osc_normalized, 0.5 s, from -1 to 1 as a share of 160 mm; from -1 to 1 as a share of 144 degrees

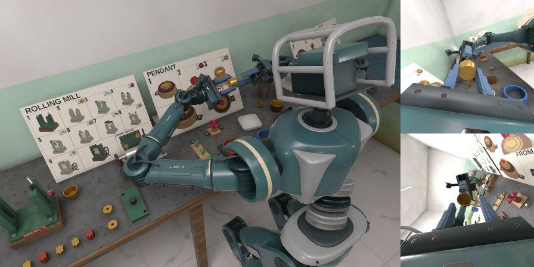R 419 -40 230, 0 100 -1, 50 -1 -86, 55. L 412 21 235, -1 -100 1, -87 0 -50, 37. Base. Camera -286 526 748, 66 -34 -67, -50 -87 -6

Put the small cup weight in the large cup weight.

[-0.033, 0.111, 0.029, 0.000, 0.000, 0.000, 0.00, 0.000, 0.000, 0.000, 0.000, 0.000, 0.000, 0.50, 0.000, 0.000, 0.000]
